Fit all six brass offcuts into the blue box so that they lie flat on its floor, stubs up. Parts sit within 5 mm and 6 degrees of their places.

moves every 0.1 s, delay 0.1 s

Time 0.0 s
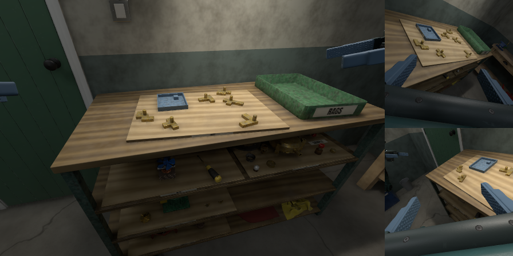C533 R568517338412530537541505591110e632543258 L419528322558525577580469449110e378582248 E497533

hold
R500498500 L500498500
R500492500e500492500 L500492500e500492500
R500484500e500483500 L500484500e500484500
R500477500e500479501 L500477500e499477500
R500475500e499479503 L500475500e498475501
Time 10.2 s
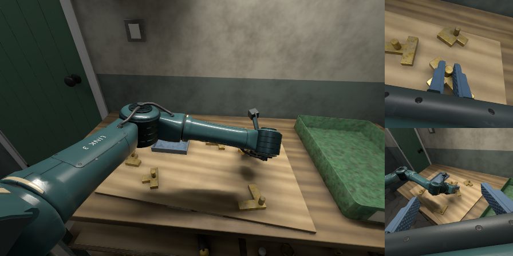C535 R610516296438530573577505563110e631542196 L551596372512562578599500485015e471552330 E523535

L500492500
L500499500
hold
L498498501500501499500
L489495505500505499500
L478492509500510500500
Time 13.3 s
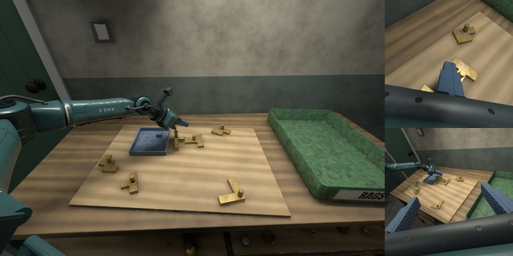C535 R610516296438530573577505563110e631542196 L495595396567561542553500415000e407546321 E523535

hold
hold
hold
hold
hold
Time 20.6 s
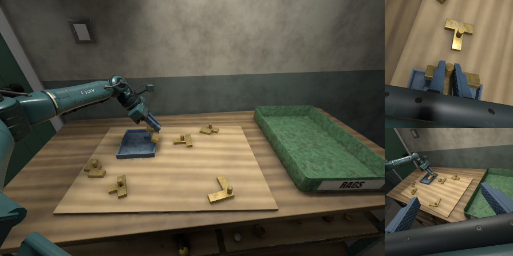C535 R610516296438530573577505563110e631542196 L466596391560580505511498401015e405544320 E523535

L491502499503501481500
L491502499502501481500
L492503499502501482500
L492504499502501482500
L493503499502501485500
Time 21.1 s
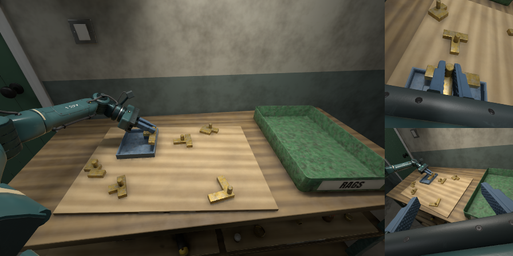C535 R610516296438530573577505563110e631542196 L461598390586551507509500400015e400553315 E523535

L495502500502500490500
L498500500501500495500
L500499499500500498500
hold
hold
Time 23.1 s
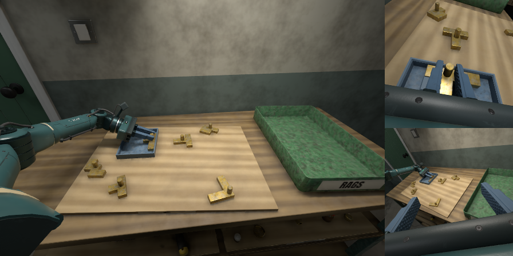C535 R610516296438530573577505563110e631542196 L460605390591542506507500400022e402559316 E523535

L503475497
L507473493500502501500e490484494
L515477486500504502513e491485496
L524487478500506503500
L531494471500508504500
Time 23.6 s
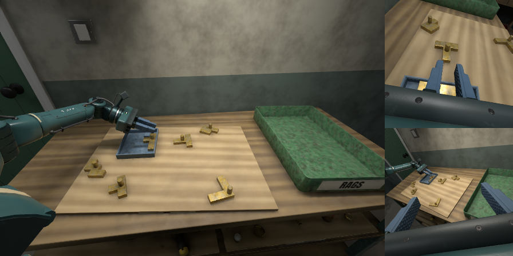C535 R610516296438530573577505563110e631542196 L467593384590545502502500400031e397552313 E523535

L535495466500510504500
L538495463500511504500
L539496462500511505500
L540497462501510505500
L539499463501510505500e507495507
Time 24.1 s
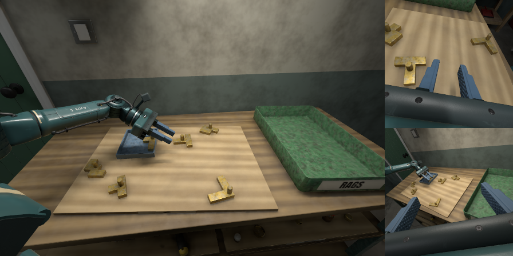C535 R610516296438530573577505563110e631542196 L487591364584552486483500401035e397550313 E523535

L539502462501511505500e511496510
L539503463501511505500e515497513
L539505463501510505500
L539507463501510504500
L539509463502510504500
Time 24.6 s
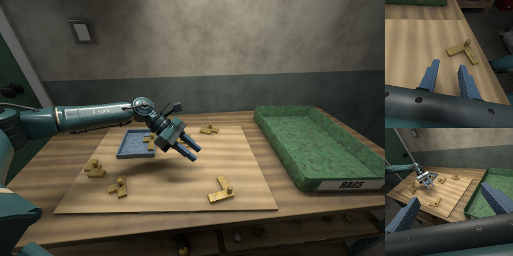C535 R610516296438530573577505563110e631542196 L506593346575560472466500406035e403549318 E523535

L538510463502511505500
L535509467502510504500
L527507474502507503500e525496513
L517505483501504502500
L507502493
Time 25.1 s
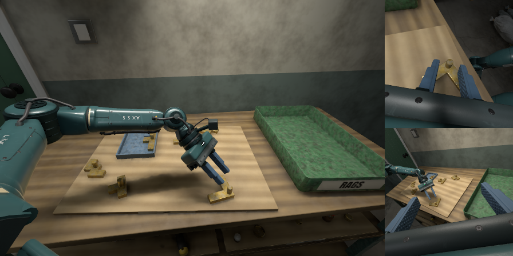C535 R610516296438530573577505563110e631542196 L524598329565566463450500413035e417549326 E523535

L501500499
hold
hold
L504506498500501500500
L507512496500501500492
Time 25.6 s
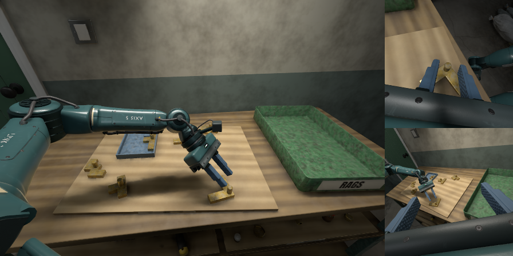C535 R610516296438530573577505563110e631542196 L526599328565566462449500414035e420549328 E523535

L508515496
L508515496
L506513497
L504508498
hold
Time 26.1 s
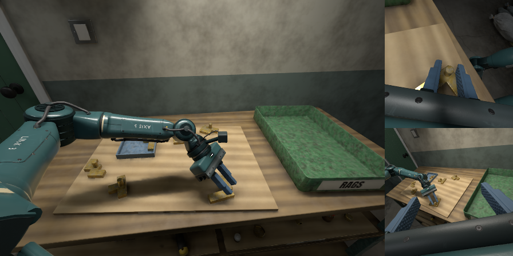C535 R610516296438530573577505563110e631542196 L529605326564566462449500414027e423552328 E523535

hold
L500500500500500500474
hold
hold
hold
hold
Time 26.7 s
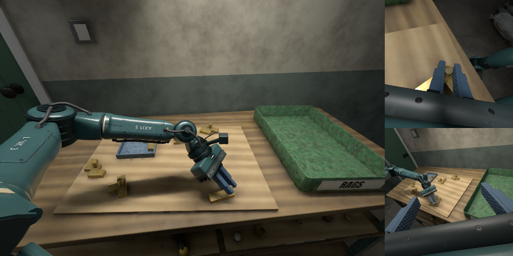C535 R610516296438530573577505563110e631542196 L529606325564566462449500414015e423552329 E523535

hold
L500498500
L500489500
L500478500
L500468500
L500465501500499500500
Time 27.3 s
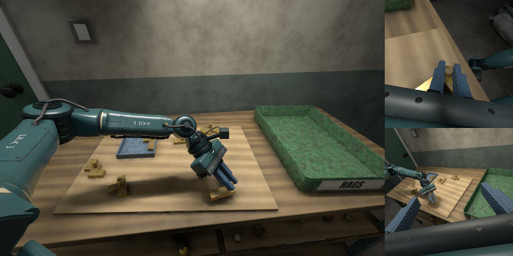C535 R610516296438530573577505563110e631542196 L529598325564566462449500414015e422549329 E523535

L500474501500493499500
L500488501500488500500
L500496500500491500500
hold
hold
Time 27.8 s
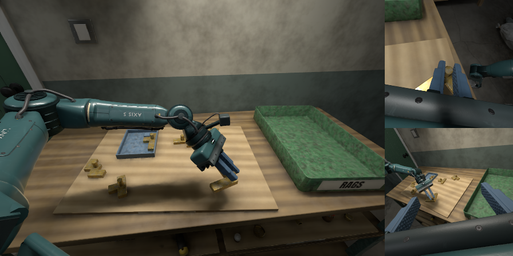C535 R610516296438530573577505563110e631542196 L530591326569566470460500408015e419544327 E523535

hold
L495497504500496500500
L490495509500491500500e487493495
L485494514500486500500e482490491
L482495517500483500500e478490488
L480496519500481500500e478492487
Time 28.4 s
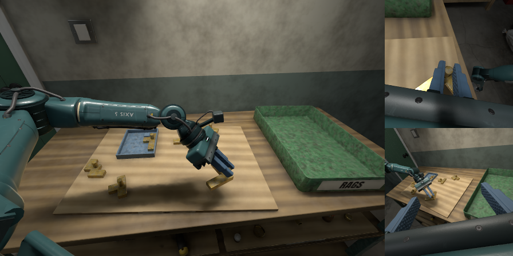C535 R610516296438530573577505563110e631542196 L525590330573566481475500403015e411541324 E523534

L480497519500481500500e481492487
L481497519500482500500e483491488
L481497519500482500500
L480497519500481500500
L480498518500481500500
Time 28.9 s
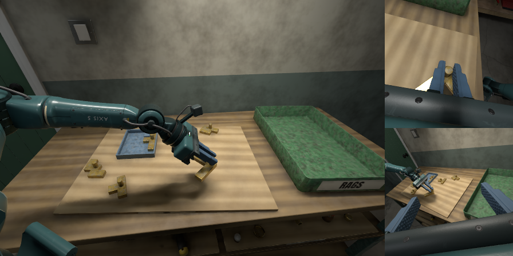C535 R610516296438530573577505563110e631542196 L515589340575566505507500400015e403538318 E523535

L480497519500481500500
L480498519499481500500
L480498518499481500500
L480498519500481500500
L480499519500481500500
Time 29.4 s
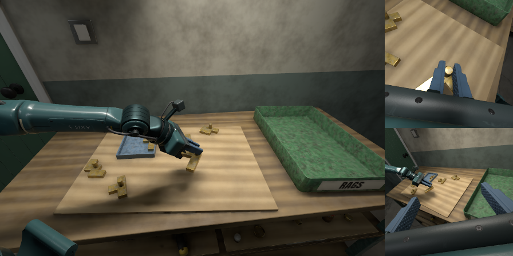C535 R610516296438530573577505563110e631542196 L504588350568566531541500409015e396539312 E523535

L480499519500481500500
L480498519500481500500
L479499518500481500500
L480499518500481500500
L480500518500481500500e502498501
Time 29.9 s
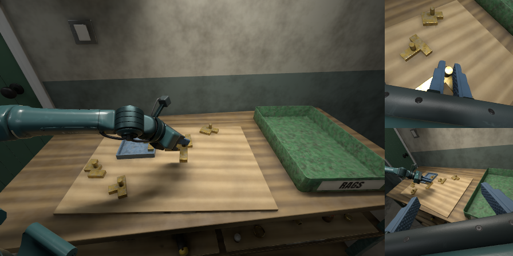C535 R610516296438530573577505563110e631542196 L492588362551566555573500432015e393541310 E523535

L480499518500481500500
L479499518500481500500
L479500518500482500500
L479500518500482500500
L480500518500481500500
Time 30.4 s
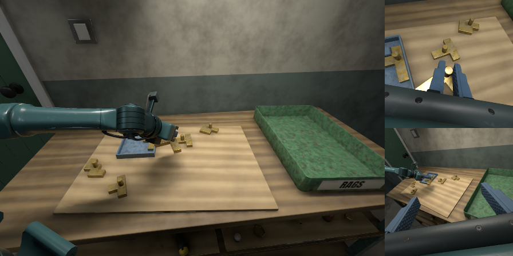C535 R610516296438530573577505563110e631542196 L481588372529566569592500462015e395540311 E523535

L480500517500481500500
L479500517500481500500
L479500517500481500500
L479501518500481500500e511495509
L480501517500482500500e511496509
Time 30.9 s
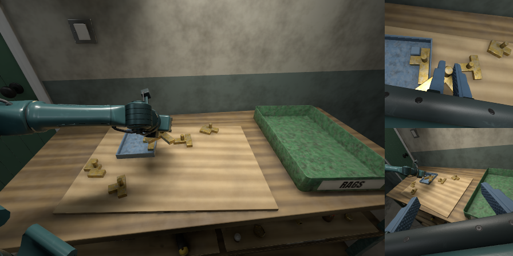C535 R610516296438530573577505563110e631542196 L471588381505566575600500494015e398540314 E523535

L480500517500481500500
L479501517500481500500
L480501517500482500500
L480502516500482500500
L480502516500481500500
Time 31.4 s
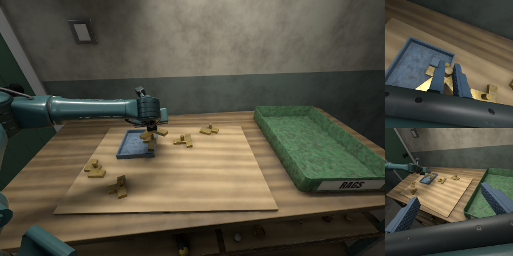C535 R610516296438530573577505563110e631542196 L458590391476566571595500532015e406540320 E523535

L479502517500481500500
L479502517500482500500
L480502515500482500500e516500509
L483502513500484500500e515499508
L487502511500487500500e514500507
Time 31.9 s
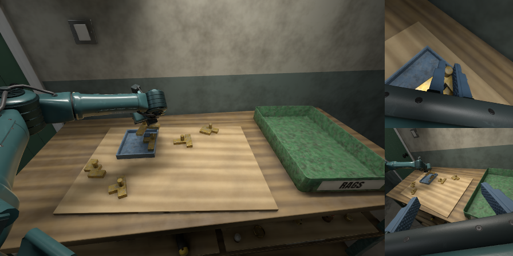C535 R610516296438530573577505563110e631542196 L448592400455566560580500560015e413541324 E523535

L491503508500491500500
L494504504500495500500
L497511502500498500500
L499518500
L500514499
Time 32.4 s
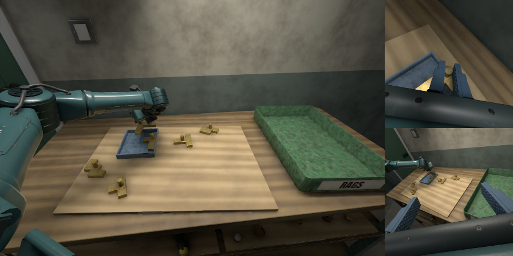C535 R610516296438530573577505563110e631542196 L443595404447567552570500572015e418542327 E523535

hold
hold
hold
L500501500500499500500
L499503500
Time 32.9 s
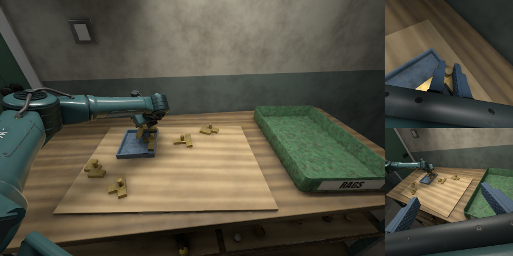C535 R610516296438530573577505563110e631542196 L443599404446567552569500572015e418544327 E523535

L500505500500499500500
L500505500
L501506500
L500507500
L500509500
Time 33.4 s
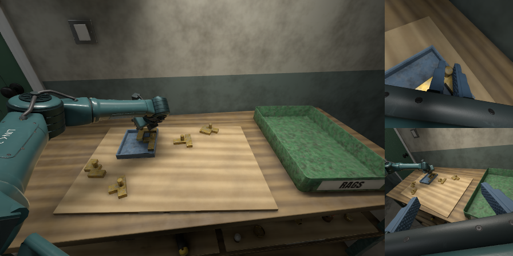C535 R610516296438530573577505563110e631542196 L443603404446567551569500573015e419546328 E523534

L500508500
L500504500
hold
hold
L500502500500500500510
L500502500500500500507
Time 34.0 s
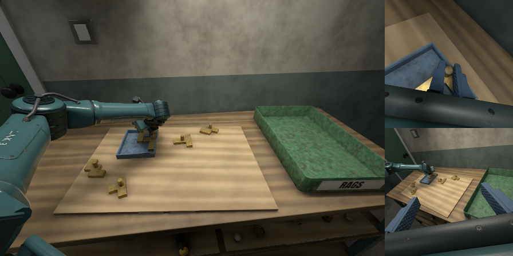C535 R610516296438530573577505563110e631542196 L443605404446566551569500573015e420547328 E523535

hold
hold
L500494500
L500484500
L504475500500501500500
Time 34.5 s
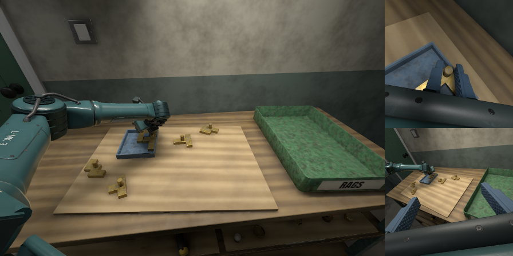C535 R610516296438530573577505563110e631542196 L443604404446566551569500573022e419546327 E523535

L510472501500502500500
L520477501500504500514
L533486502501506500500
L542492503501508501500e523494508
L550494503501510501500
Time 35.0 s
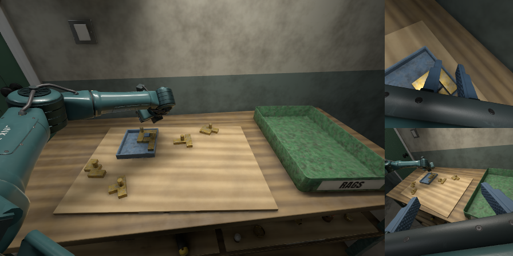C535 R610516296438530573577505563110e631542196 L451593405449566555573499568031e422542329 E523535

L554496503501511501500
L555498503501511501500
L555500503501511501500
L555502503501511500500
L554504503501511500500
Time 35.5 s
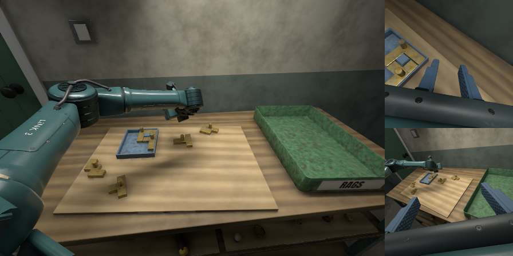C535 R610516296438530573577505563110e631542196 L483591406461564566586500551036e443542334 E523535

L555506503501511500500
L555509502501511500500
L555511502502511501500
L550510502502510500500
L540509502501508500500
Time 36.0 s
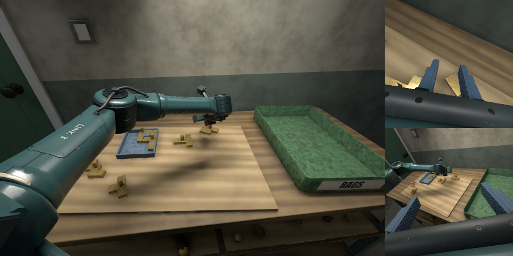C535 R610516296438530573577505563110e631542196 L510595408473562573594500535036e460546333 E523535

L525506501501505500500
L511502500
L501500500500501500500
hold
hold
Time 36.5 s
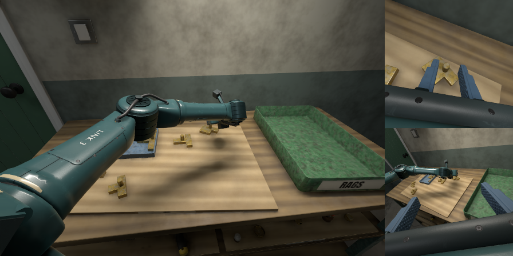C535 R610516296438530573577505563110e631542196 L522597408479561576596500527036e469548331 E523535

hold
L499507504
L498514508500500500491
L498517509
L498515509
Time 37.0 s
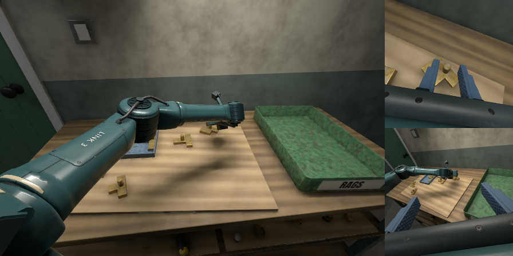C535 R610516296438530573577505563110e631542196 L521601410479562576596500527027e471551330 E523535

L498512507
L498508505
L499504502
hold
hold
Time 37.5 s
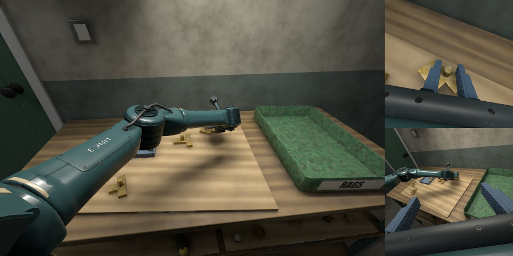C535 R610516296438530573577505563110e631542196 L521606413479562576596500527027e473554329 E523535

L500500500500500500474
hold
hold
hold
hold
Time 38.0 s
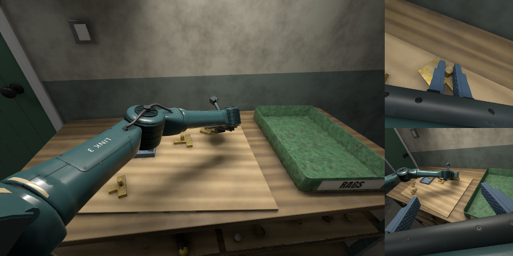C535 R610516296438530573577505563110e631542196 L521606413479561576596500527015e473554329 E523535

hold
L500494500
L500484500
L500471501
L500464500e496479504
L500469500e498481503
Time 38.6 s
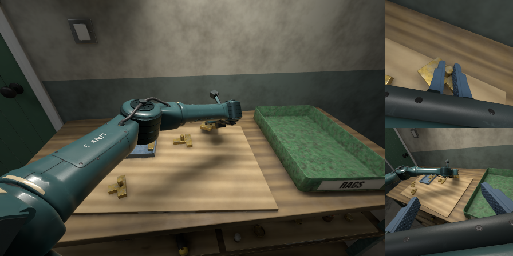C535 R610516296438530573577505563110e631542196 L521596413479562576596500527015e471548331 E523535

L500484499
hold
L500500500
hold
hold
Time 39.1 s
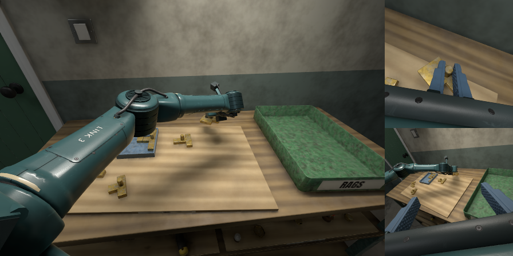C535 R610516296438530573577505563110e631542196 L521593413479562576596500527015e470545331 E523535

L489495498500504500500
L476492496500509500500
L460490494500514500500
L453492491500517500500
L449493490500519500500
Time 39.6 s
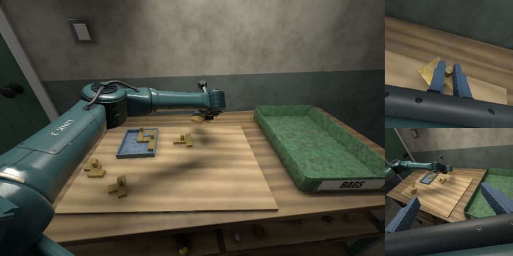C535 R610516296438530573577505564110e631542196 L506590410494562579600499508015e444541333 E523535

L450495490500519501500
L450496490500519501500
L450498490500519500500e436495472
L450499490500519500500
L451499490500519500500
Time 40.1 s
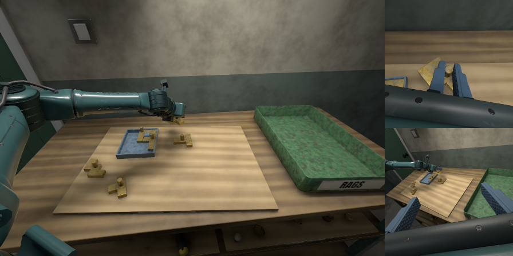C535 R610516296438530573577505564110e631542196 L479588405523562575596499471015e407539321 E523535

L452501490500518501500
L453502491500517501500
L458502492501516500500
L462502493501514500500
L466503493501513501500
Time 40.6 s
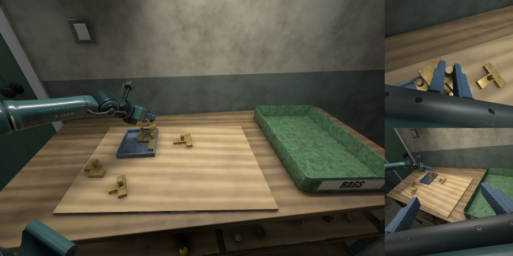C535 R610516296438530573577505564110e631542196 L455590400545562565583499444015e389541304 E523535

L467504493501513501500
L468505493500513501500
L476504494500510500500
L486504496501507500500
L493512498
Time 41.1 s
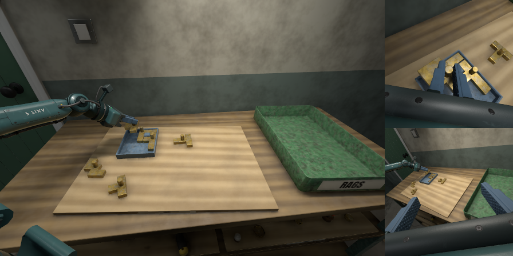C535 R610516296438530573577505563110e631542196 L440593397556562555570499429015e384543298 E523535

L497519499
L500516499
hold
hold
hold
